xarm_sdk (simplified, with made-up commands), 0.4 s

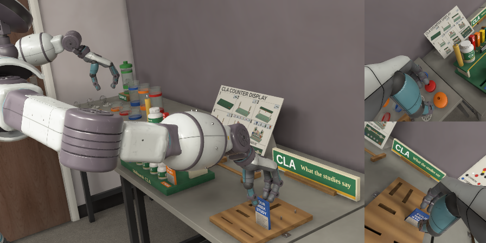R 648 -565 112, 0 0 -100, 100 0 0, 29, tips 22 33 153, 33 82 155, 9 82 155. L 594 457 331, 0 0 -100, -97 25 0, 48, tips 22 -23 153, 34 -92 155, 9 -92 154. Base. Camera -135 -1506 744, 47 83 -29, 85 -52 -10
right.set_servo_cartesian([648.0, -564.9, 111.5, 179.8, 0.0, 90.1])
right.set_gripper_position(207)
right.move_thumb(21.8, 32.8, 153.0)
right.move_index(33.5, 82.4, 154.6)
right.move_middle(9.2, 82.0, 154.6)
left.set_servo_cartesian([594.5, 456.6, 331.1, -180.0, -0.2, -104.4])
left.set_gripper_position(345)
left.move_thumb(21.5, -23.5, 153.1)
left.move_index(33.7, -92.3, 154.5)
left.move_middle(8.8, -92.2, 154.5)
base.move(0.0, 0.0, 0.0)

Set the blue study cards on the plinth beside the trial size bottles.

right.set_servo_cartesian([648.4, -563.9, 101.5, 179.7, 0.0, 90.1])
right.set_gripper_position(141)
right.move_thumb(21.8, 39.5, 152.0)
right.move_index(33.5, 77.0, 153.6)
right.move_middle(9.2, 76.7, 153.6)
left.set_servo_cartesian([594.4, 456.6, 331.3, -180.0, -0.2, -104.4])
left.set_gripper_position(349)
left.move_thumb(21.9, -23.1, 153.1)
left.move_index(33.1, -92.7, 154.5)
left.move_middle(8.8, -92.8, 154.4)
